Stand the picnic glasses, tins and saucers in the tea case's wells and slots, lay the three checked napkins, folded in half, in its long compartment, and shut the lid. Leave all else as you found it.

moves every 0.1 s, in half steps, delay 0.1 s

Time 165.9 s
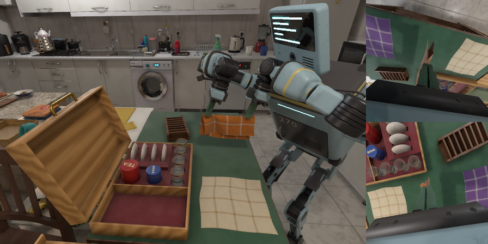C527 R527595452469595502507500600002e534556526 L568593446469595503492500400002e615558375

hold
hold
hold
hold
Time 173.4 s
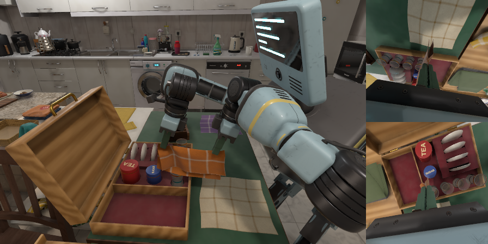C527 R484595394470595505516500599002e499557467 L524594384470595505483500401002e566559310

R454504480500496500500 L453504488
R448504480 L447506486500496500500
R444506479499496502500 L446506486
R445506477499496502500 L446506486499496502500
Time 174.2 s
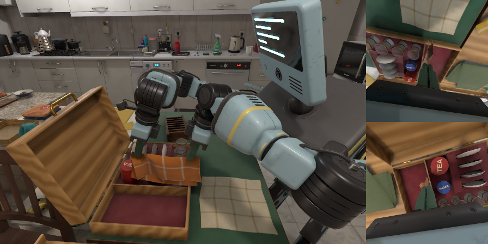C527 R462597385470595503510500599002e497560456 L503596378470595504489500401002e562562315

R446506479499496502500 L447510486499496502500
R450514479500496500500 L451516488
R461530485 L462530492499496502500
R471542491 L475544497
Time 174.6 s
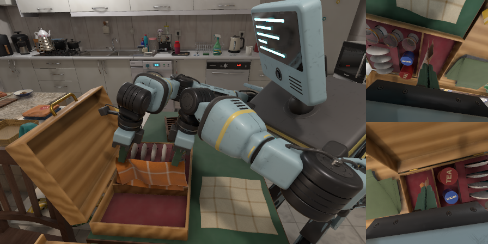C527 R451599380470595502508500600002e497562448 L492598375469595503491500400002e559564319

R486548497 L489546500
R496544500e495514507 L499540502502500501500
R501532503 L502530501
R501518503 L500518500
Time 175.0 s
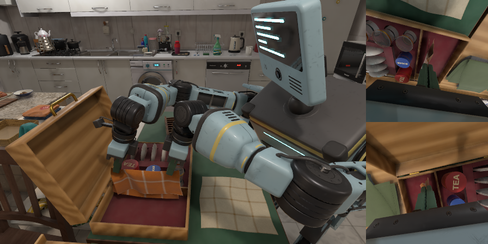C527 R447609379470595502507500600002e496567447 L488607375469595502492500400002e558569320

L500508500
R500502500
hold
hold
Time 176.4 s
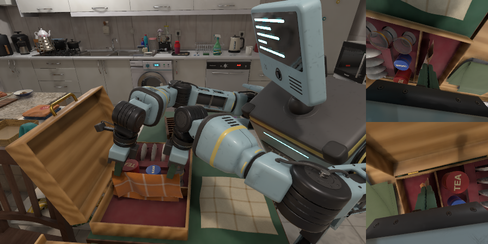C527 R447611380470595502507500600002e496568448 L488610375469595503493500400002e558571319

R503514514 L502512511
R503518514 L503518514
R503520510 L504520512
R503522499 L503520499
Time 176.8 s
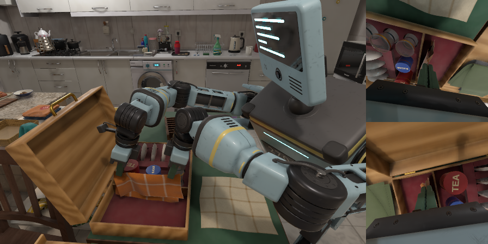C527 R447614382469595502507500600002e495569451 L489612378469595503493500400002e557572320

R501520487 L501520487
R499516480 L500518478
R499514476 L499516476
R499514476 L498514478
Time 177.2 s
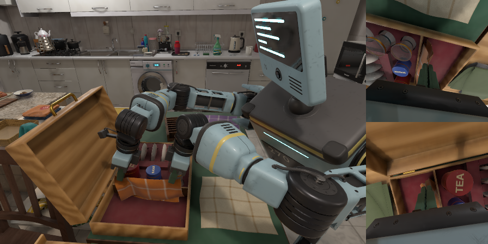C527 R448618380470595502507500600002e495571450 L489617376469595503493500400002e558574318

R499514476 L498514478
R498516478 L498514478
R500516478 L500516478
R499518480 L500518478
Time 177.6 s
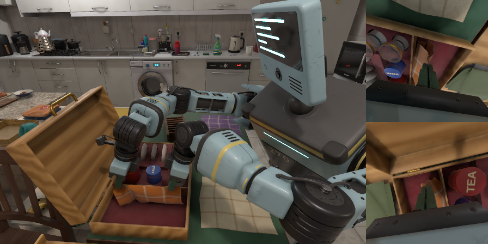C527 R447621375470595502507500600002e495573444 L489620371469595503492500400002e559576314

R500518478 L500518478
R497516480 L499516480
R498516478 L498516478
R499518480 L498518478
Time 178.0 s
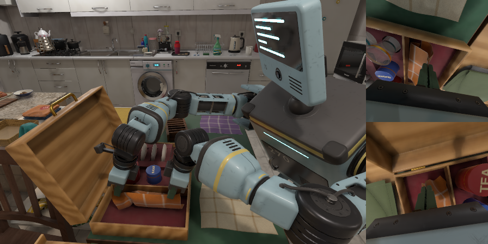C527 R447625371470595502507500600002e496575439 L489623366469595503493500400002e560578311

R499520480 L499520480
R498520482 L498520482
R500520483 L498520482
R500522483 L499520485
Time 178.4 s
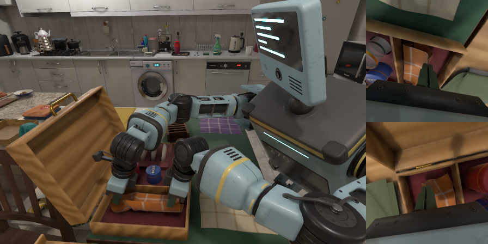C527 R447629366470595502507500600002e497578435 L488628362469595503493500400002e561581308

R498522484 L499522485
R499522485 L499524485
R499522485 L499522485
R499520487 L499518487
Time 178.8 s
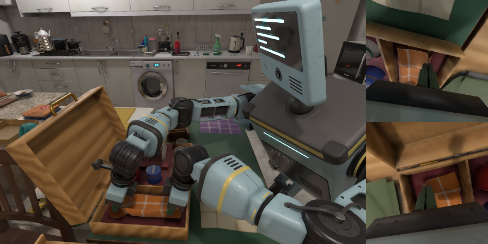C527 R446634363470595502507500600002e498580430 L488632359469595503493500400002e562583306

R498516489 L500516489
R499512491 L499512491
R500508494 L500508494
Re501494496
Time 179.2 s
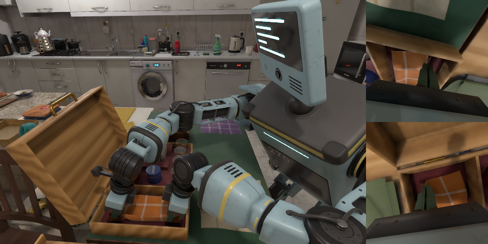C527 R446637360470595502507500600002e499583427 L488636356469595503493500400002e563585305

hold
hold
hold
R501500498
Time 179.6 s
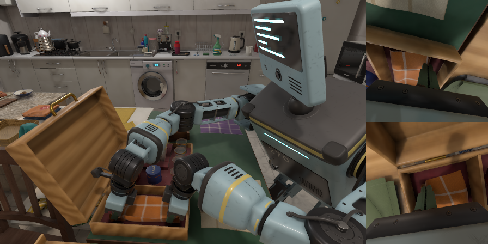C527 R446638360470595502507500600002e499582427 L488636356469595503493500400002e563586304

R500502496 L500502496
R500502494 L498502493
R499502491 L499502491
R501502492 L500502494
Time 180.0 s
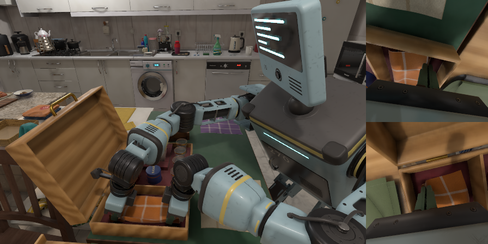C527 R446638359470595502507500600002e499582426 L488637355469595503493500400002e563586304

R500502494 L500502494
hold
hold
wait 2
R500500500500500500518 L500500500500500500518
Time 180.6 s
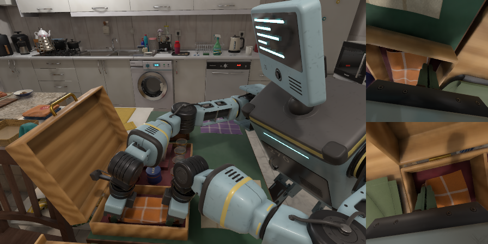C527 R446639358469595502507500600002e500583424 L488637354469595503493500400002e564586303

hold
hold
hold
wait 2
R500494500 L500494500
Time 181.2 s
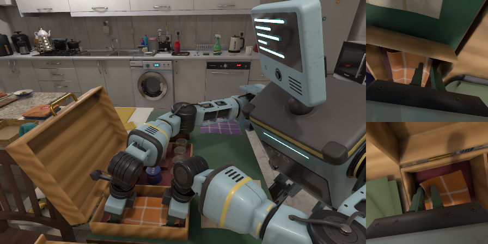C527 R446639358469595502507500600020e500583424 L488637354469595503493500400020e564586303

R500488500 L500488500
R500476500 L500476500
R500466500 L500466500
R500456500 L498458499
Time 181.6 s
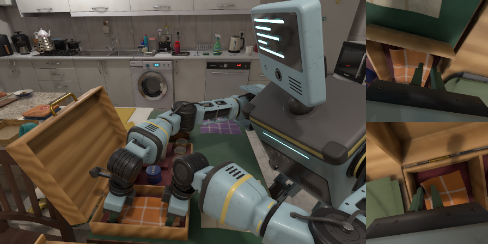C527 R446635358469595502507500600020e500581424 L488633354469595503493500400020e564585303

R501454498 L498454499
R501450498 L501450498
R503452499 L503452499
R507452503 L506452502
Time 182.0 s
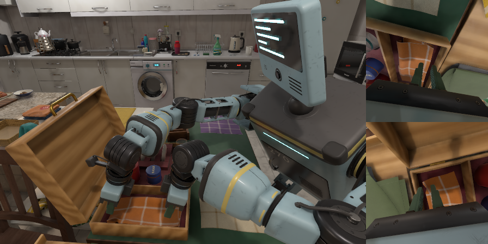C527 R446626358469595502507500600020e501577423 L488624354469595503492500400020e564580304

R512452507500500500510 L510454506500500500510
R519456512e496470522 L517456511
R524460516500500500516e493468525 L525460514498500499515
R528464517 L528464515
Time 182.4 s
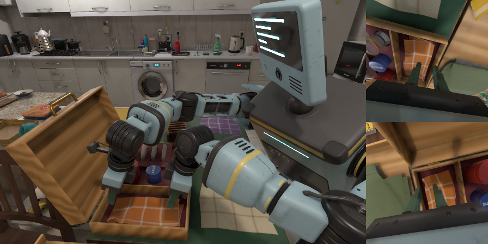C527 R449615359469595502507500600036e501571426 L491613355469595503492500400036e565574304

R531468518500500500508 L531468518501500498508
R531466518 L531466518
R531468518501500498506 L531468518500500500505e510474495
R528472517 L528472517
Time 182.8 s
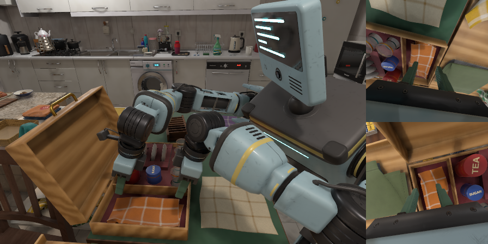C527 R456608363469595502507500600050e499566433 L497606359469595503492500400050e566570303

R525476514 L524474516
R517484511500500500500 L517484511
R510488506 L510490506
L504496501
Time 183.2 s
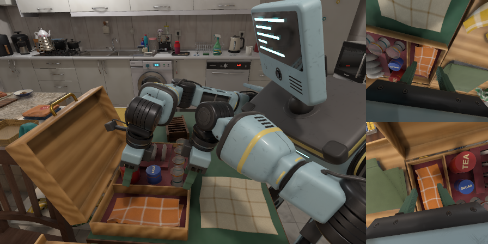C527 R461603366469595502507500600051e499563438 L502601362469595503492500400050e567566303

L502498501500500500503
hold
hold
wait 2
R498502499 L496502500
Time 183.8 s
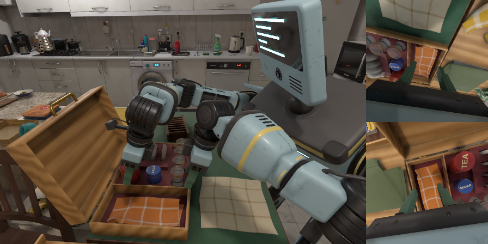C527 R461602366469595502507500600051e499563438 L503601362469595503492500400053e568565303

R496506500500500500497 L494506500500500500496
R491512501 L491512501
R487518501500500500497 L487518501500500500495
R480524501 L480524501
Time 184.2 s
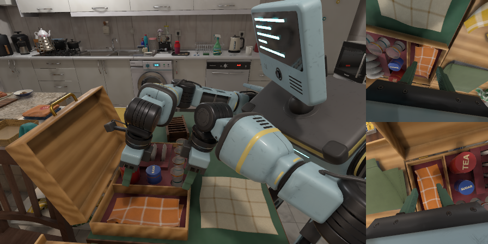C527 R460604366469595502507500600045e499564438 L501603362469595503492500400044e567566303

R476530501500500500494 L475530499500500500495
R474536501 L472534500
R472538500500500500495 L470536501500500500495
R471540502 L469538503
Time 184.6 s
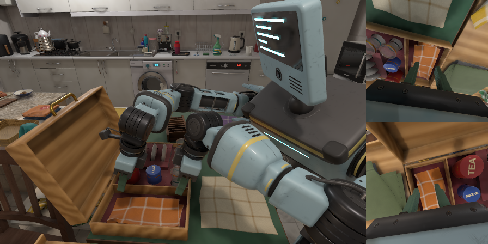C527 R454611367469595502507500600034e498567437 L496609362469595503492500400034e565570305

R474540501500500500496 L471540502500500500496
R478542500e498516493 L476542501
R483544500 L478544500
R487544499 L485544501
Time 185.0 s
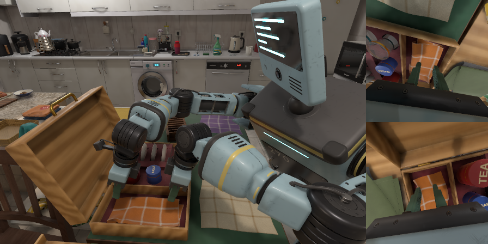C527 R449620367470595502507500600030e497572436 L490618363470595502492500400030e562575309

R491546501 L491546501
R496548500 L496548500
R500548500 L500548500
R500544500 L502546501
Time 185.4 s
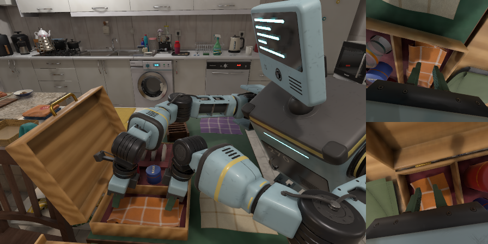C527 R448630367470595502507500600030e496577436 L488628363469595502492500400030e561580309

R500540500 L500540500
R500532500 L500532500
R500526500 L500526500
R500518500 L502518501
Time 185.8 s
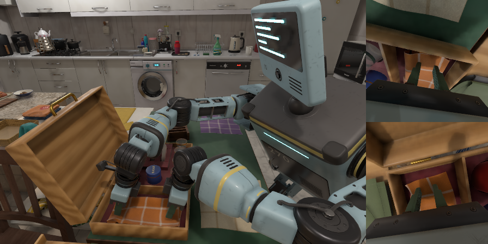C527 R448638367470595502507500600030e496582436 L488636363469595502492500400030e561585309

R500510500 L500510500
R500504500 L500504500
hold
L500500500
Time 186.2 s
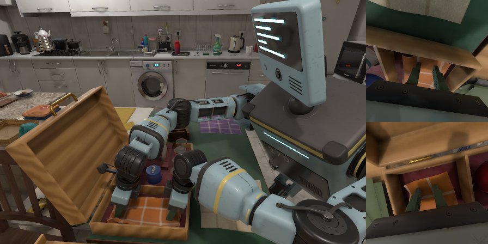C527 R448640367470595502507500600030e496583436 L488638363469595502492500400030e561586309

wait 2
L500500500
R500502500 L500502500
R501504498 L501502498
R499504497 L500504496
R500502494 L498502493
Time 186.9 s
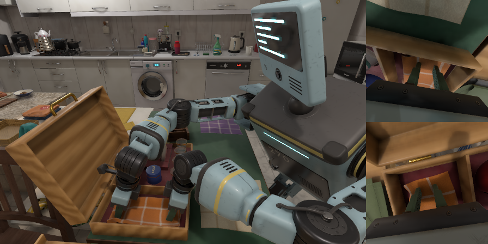C527 R448641367470595502507500600030e496583436 L488639363469595502492500400030e561586309

R501500492e504492491 L498502493
R499500491 L499500491
R497498490 L499500491
R498500493 L501500492
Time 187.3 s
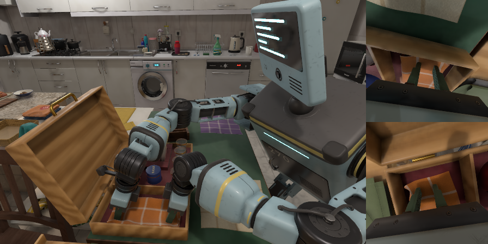C527 R448641365470595502507500600030e497582434 L488639361469595502493500400030e561586308

R500500494 L500500494
L500500496
R500500496
hold
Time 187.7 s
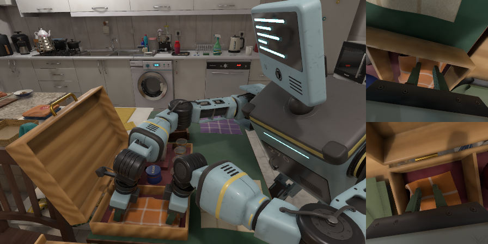C527 R447641364470595502507500600030e497583432 L488639360469595502492500400030e562586307

hold
hold
L499500497
R501500498
R500500496 L500500494
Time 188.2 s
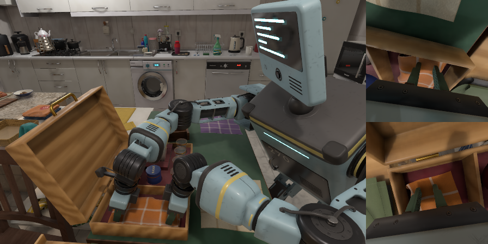C527 R447641363470595502507500600030e497583432 L487639359469595502492500400030e562586307

R500500494 L501500492
R500500494 L499502491
R499502491 L499502491
R500502489 L498502489
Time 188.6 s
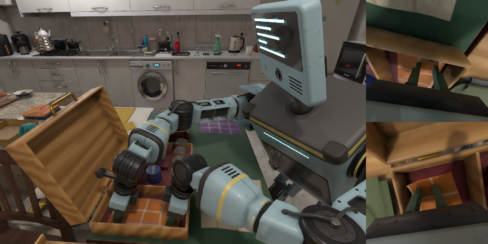C527 R447641362470595502507500600030e498583430 L487639358469595502492500400030e562586306

R500500489 L499502487
R499500491 L500502489
R498500493 L499500491
R500500496 L498500493
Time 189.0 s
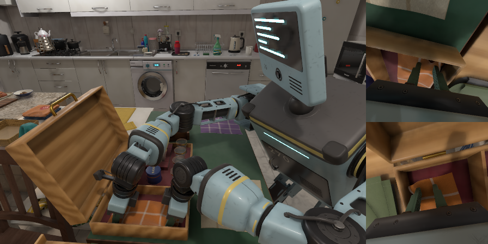C527 R447641360470595502507500600030e499583428 L487639356469595502492500400030e563587305

hold
R501502498 L501502498
hold
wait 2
R500494500 L500496500
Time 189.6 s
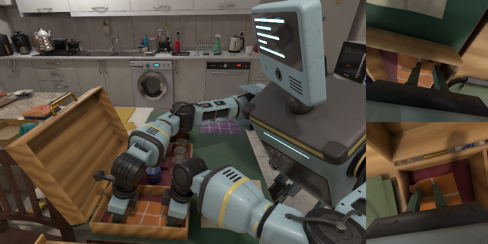C527 R447641360470595502507500600030e499583427 L487639355469595502492500400030e563587304

R500488500 L500488500
R500476500 L500474500
R500466500 L499464502
R500454500 L499456502
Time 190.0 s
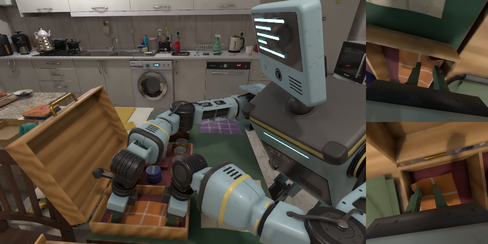C527 R447637360470595502507500600030e499582427 L487635355469595502492500400030e563585304

R500452500 L500452500
R501450498 L500448500
R501450498 L499448502
R504448501 L503448503
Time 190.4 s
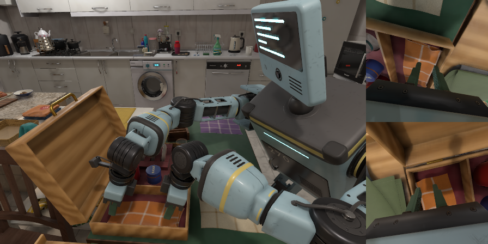C527 R447628359470595502507500600030e500578427 L487626355469595502493500400030e563580305

R507450505500500500505 L509450505500500500505
R514452508e502466511 L516454508
R520456510500500500510 L524456511500500500511
R525460514 L529460513e511470494
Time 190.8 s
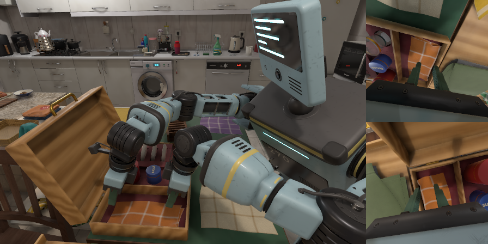C527 R449616361469595502507500600040e500572428 L490614357469595503492500400030e564575305

R530462516500500500506 L533464515500500500516
R532464517 L533466515
R532466517500500500504 L533466515500500500504
R527468513 L532470512
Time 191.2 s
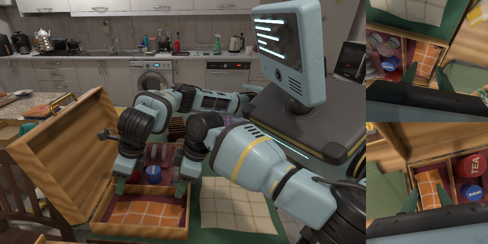C527 R456608364469595502507500600050e499566434 L497606360469595503492500400051e566569304

R524474511 L527474513
R518482509 L518482509501500498500
R510488506 L511488504
hold
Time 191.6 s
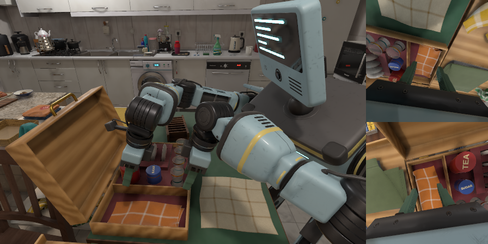C527 R461603366469595502507500600050e499563438 L502601362469595503492500400051e567565303

hold
R500500500
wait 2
B498498500
B495495500
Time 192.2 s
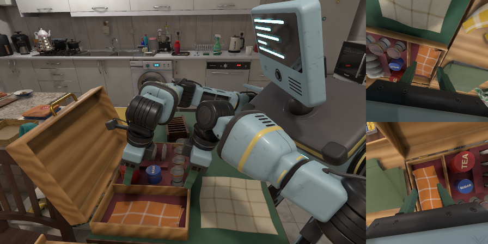C527 R461602366469595502507500600050e499563438 L503601362469595503492500400051e568565303

B491492500
B488489500
B485485500
B482482500
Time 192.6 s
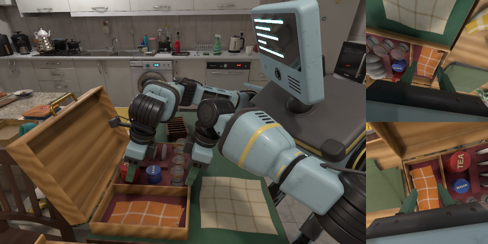C527 R462602371469595502507500600050e500563443 L504601366469595503492501400051e569565307

B478479500
B475477500
B472474501
B470471501
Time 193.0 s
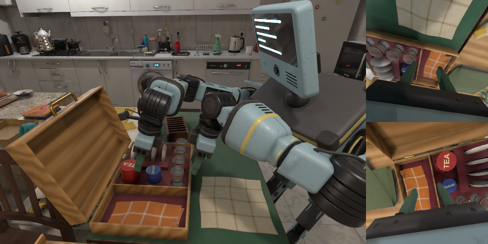C527 R466603383469595502507500600050e504563454 L508601378469595503492501400051e573565319

B467469500
B465467500
B463466500
B462464500
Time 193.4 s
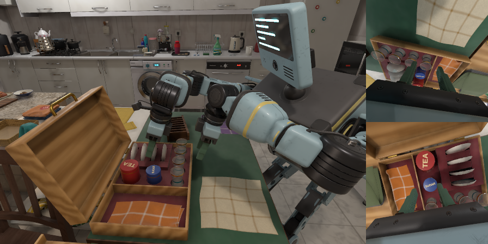C527 R473603401469595502507500600050e511563473 L514601396469595503492501400051e579565337

B461463500
L499500502 B460462501
B459461501
B459461500
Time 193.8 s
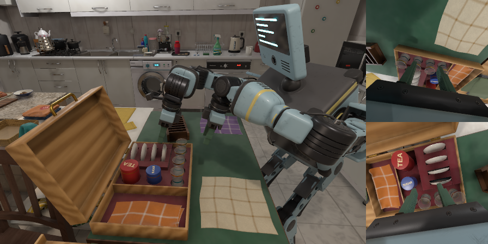C527 R480603422469595502507500600050e518563495 L522601418469595503493501400051e587565360

B459460500
B459461500
B459461500
B459462500
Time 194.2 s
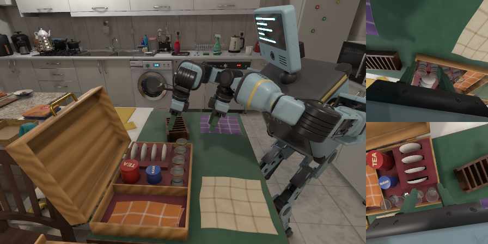C527 R488602446469595502507500600050e526563518 L530601442469595503493500400051e595565383

B461463501
B463464501
B464466500
B466468500
